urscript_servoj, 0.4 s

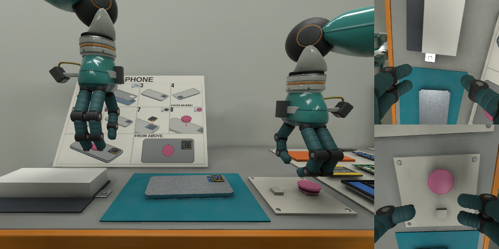R joints 88 63 -63 98 88 -91 -126, 513 -213 51, 1 0 -100, -100 0 -1, 48, tips 0 -33 130, 12 32 131, -12 32 131. L joints 130 57 -113 92 -62 70 53, 523 162 113, -1 0 -100, 100 4 -1, 63, tips 0 40 145, 12 -40 147, -12 -40 146. Torso joints 444. Base. Head 0 8. Camera 197 0 183, 99 0 -14, 0 -100 0
servoj([1.5379, 1.0940, -1.1053, 1.7100, 1.5362, -1.5874, -2.1961]) # right
rq_move(158) # right
set_thumb([0.000, -0.033, 0.130]) # right
set_index([0.012, 0.032, 0.131]) # right
set_middle([-0.012, 0.032, 0.131]) # right
servoj([2.2661, 0.9922, -1.9644, 1.6050, -1.0782, 1.2222, 0.9171]) # left
rq_move(128) # left
set_thumb([0.000, 0.040, 0.145]) # left
set_index([0.012, -0.040, 0.147]) # left
set_middle([-0.012, -0.040, 0.146]) # left
set_torso([0.444])
set_base([0.000, 0.000, 0.0000])
set_head([-0.0013, 0.1415])

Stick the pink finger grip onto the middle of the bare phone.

servoj([1.5122, 1.1480, -1.0933, 1.7263, 1.5529, -1.5872, -2.2293]) # right
rq_move(159) # right
rq_move(129) # left
